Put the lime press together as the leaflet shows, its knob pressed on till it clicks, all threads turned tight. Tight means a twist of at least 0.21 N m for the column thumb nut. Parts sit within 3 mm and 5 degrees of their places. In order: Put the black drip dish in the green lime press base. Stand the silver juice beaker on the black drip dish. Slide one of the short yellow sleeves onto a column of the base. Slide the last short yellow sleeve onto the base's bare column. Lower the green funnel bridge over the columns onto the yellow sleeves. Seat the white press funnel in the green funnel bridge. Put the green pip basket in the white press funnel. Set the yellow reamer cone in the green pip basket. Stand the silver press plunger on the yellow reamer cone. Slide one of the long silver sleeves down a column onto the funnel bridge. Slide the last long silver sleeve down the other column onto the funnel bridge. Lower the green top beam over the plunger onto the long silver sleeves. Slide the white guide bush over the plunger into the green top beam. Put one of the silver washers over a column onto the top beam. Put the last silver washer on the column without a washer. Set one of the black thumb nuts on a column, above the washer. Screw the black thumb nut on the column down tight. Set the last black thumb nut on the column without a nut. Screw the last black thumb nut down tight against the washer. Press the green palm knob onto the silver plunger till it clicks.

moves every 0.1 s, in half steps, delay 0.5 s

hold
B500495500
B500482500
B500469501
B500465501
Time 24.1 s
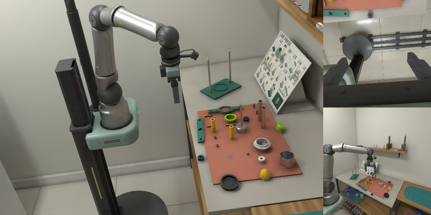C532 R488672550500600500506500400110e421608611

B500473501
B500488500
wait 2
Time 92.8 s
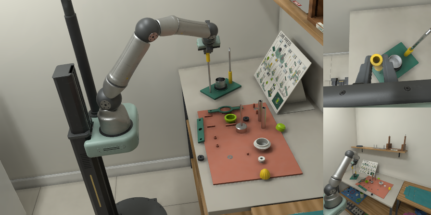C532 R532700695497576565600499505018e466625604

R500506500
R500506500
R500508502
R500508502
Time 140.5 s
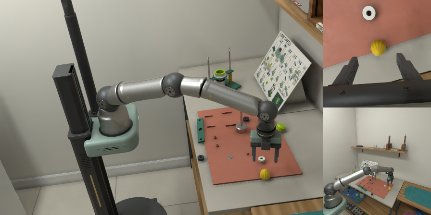C532 R567743522499600500598501478071e488670563

R502558500
R500542500
R500526500
R498512500
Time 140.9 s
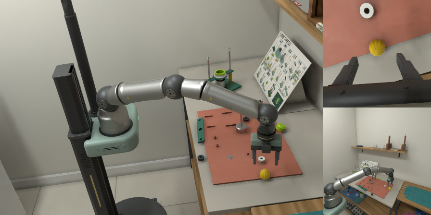C532 R568748522500600500598500478071e488671563

R500504500
hold
hold
R500500500500500500460
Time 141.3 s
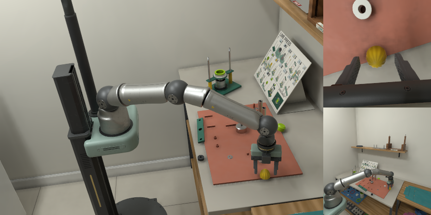C532 R568759522500600500598500478064e490677562

R500500500500500500460
R500500500500500500460
R500500500500500500490
R500496500500500500490
R500472502500500500490
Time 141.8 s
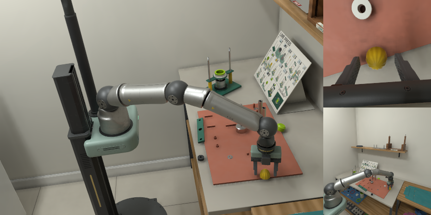C532 R568760522500600500598500478064e490678561

R499444510
R496426536
R495418567
R492420589
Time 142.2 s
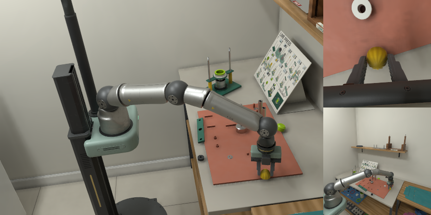C532 R568760522500600500598500478038e490678561

R489426603
R489432609
R490438613
R490444615
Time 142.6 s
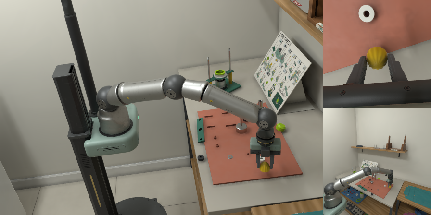C532 R567750525500600500598500478038e488669564

R490448619
R490454621500498500500
R490460621
R490464623
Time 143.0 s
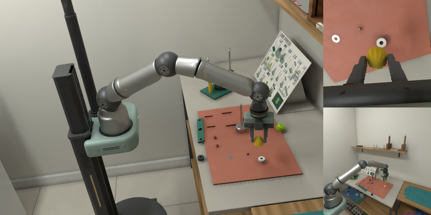C532 R565733547501600500598499478038e483649575

R490468625e484476559
R493474627e488482559
R493478627
R490482625
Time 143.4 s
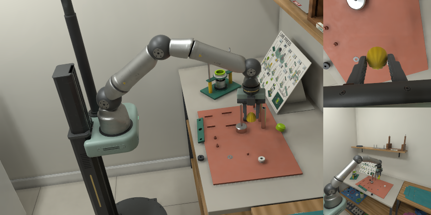C532 R563722573501600500598499479038e477637588

R491486627
R493490627
R493492629
R491494629502498500500
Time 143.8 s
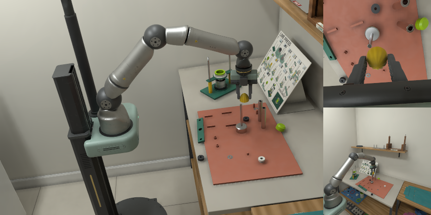C532 R561715600501600500598499479038e474631601

R489496629
R489500627
R487502629
R485506627
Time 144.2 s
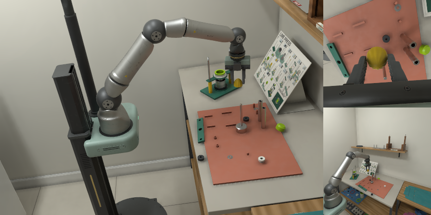C532 R559711628500600499598500479038e473630612

R480512626
R474522624
R470532618
R471548602
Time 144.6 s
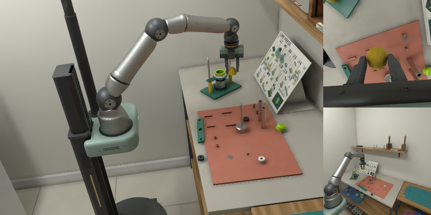C532 R557710657500600500598500480038e474634624

R477560580
R487562547
R493554520
R498530506
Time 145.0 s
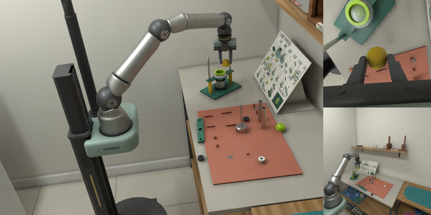C532 R553713685500600500598500480038e476641638

hold
R500500500
hold
hold
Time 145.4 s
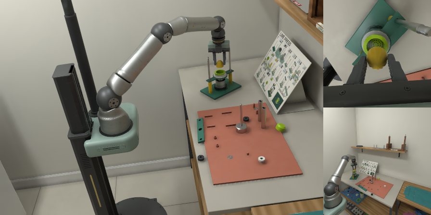C532 R548725702500600500598500480038e477648648

R500504500
R500508500
R500510500
R500510500
R500510500498500502500
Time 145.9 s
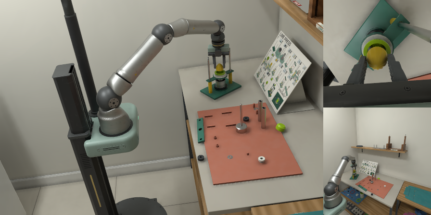C532 R547729703500600500598500480038e478649649

R500510500
R500510500
R500510500
R500510500
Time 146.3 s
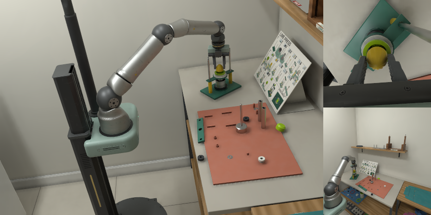C532 R547730703500600500598500480038e478650649

R500510500
R500508500
R500508500
R500506500
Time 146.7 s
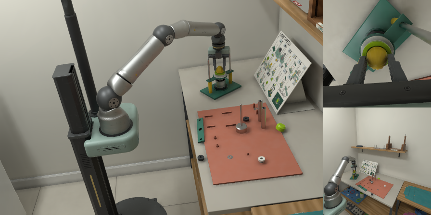C532 R547733703499600500598500480038e479651649

hold
hold
hold
R500500500500500500515
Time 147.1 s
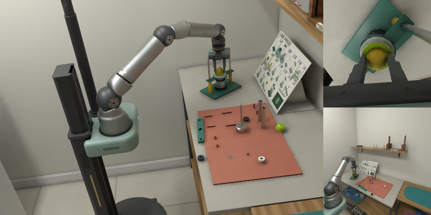C532 R547735703499600500598500480038e479652649

hold
hold
hold
R500482500
R500452500
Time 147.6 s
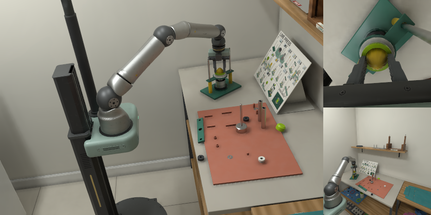C532 R547736703500600500598500480038e479652649

R501426488500502500500
R506414468500504500500
R510424437500506500500
R514442405500510500500
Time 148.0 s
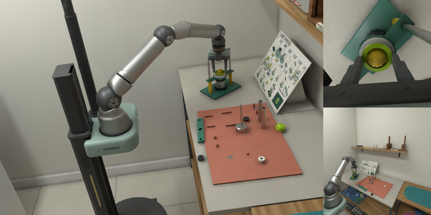C532 R548736703500600500598500480053e479652649

R516470383500512500500
R513498373500512500500
R509524371500512500500
R509538371500512500500
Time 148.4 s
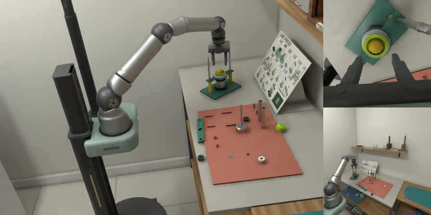C532 R548722700500600500598500478053e477647647

R509544373500512500500
R510546377500512500500
R507538393500508500500
R507526419500504500500
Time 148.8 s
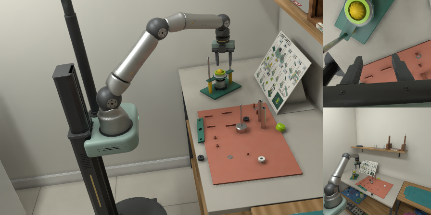C532 R551714676500600500595500470053e474636633

R505514450498504500500
R502504478
hold
hold
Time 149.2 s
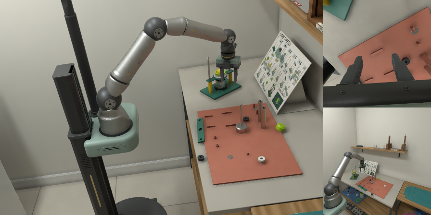C532 R553724648500600500592500462053e473632621

hold
R500496502e499496508
R500482500e498482506
R500466500e500466502
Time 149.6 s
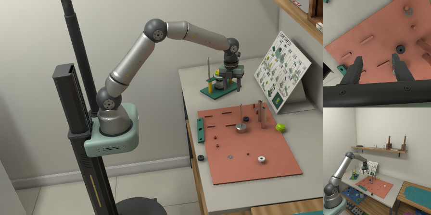C532 R554727636500600500591500459053e474632616

R500460498e500458500
R500466500e502462500
R500476502e502474500
R500490500e500490500
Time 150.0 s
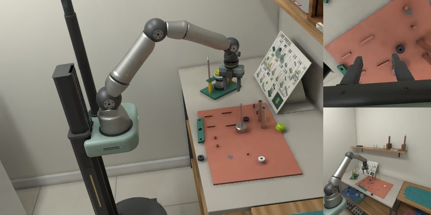C532 R554726636500600500591500459053e473631617

hold
hold
hold
hold
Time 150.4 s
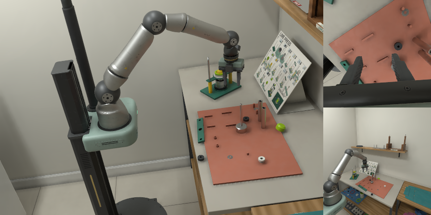C532 R554718636500600500591500459053e473623617

B500503500
B500513500
B500528500
B500542500
B500551500
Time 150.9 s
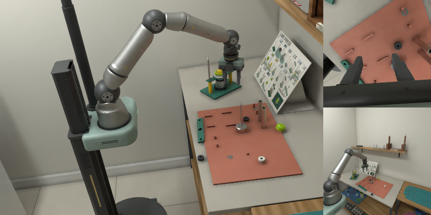C532 R554718636500600500591500459053e473622617

B500552500
B500547500
B500535500
B500519500
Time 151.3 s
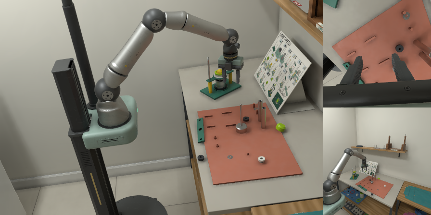C532 R554718641500600500591500459053e473622623

hold
R500500496
hold
hold
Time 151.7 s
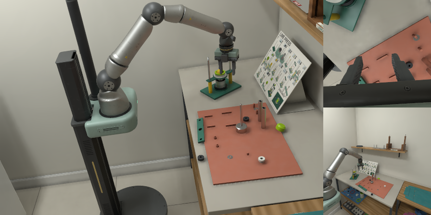C532 R552718664500600499591500459053e472622645

hold
hold
R502498472500502500479
R506496437500506500500
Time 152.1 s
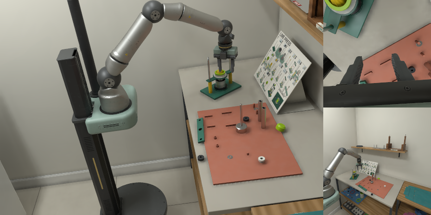C532 R552718668500600500591500459053e472622649

R510494405500512500500
R512494389500516500500
R514494381500518500500
R514494375500520500500
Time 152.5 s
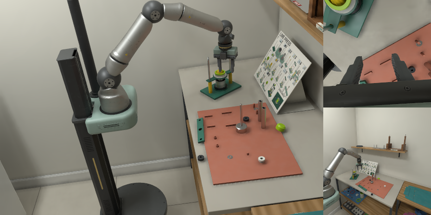C532 R552718668500600500591500459051e471622649

R512494375500520500500
R512496375500520500500
R512496379500518500500
R510496387500516500500
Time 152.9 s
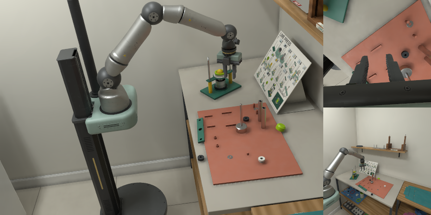C532 R554716646500600500587500450032e471621642

R506498411500512500500
R506498437
R504498468500502500500
hold
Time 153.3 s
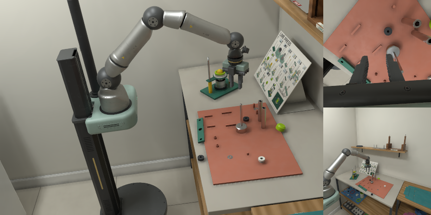C532 R557715619500600500578500438032e473623631

hold
hold
R500534500
R498568500
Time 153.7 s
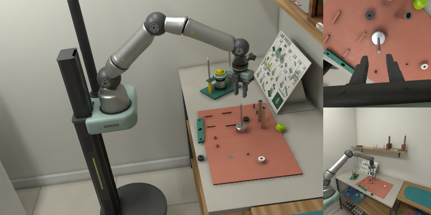C532 R558715601500600500574500432032e475627623

R498582500
R500576500
R500558502
R500534502
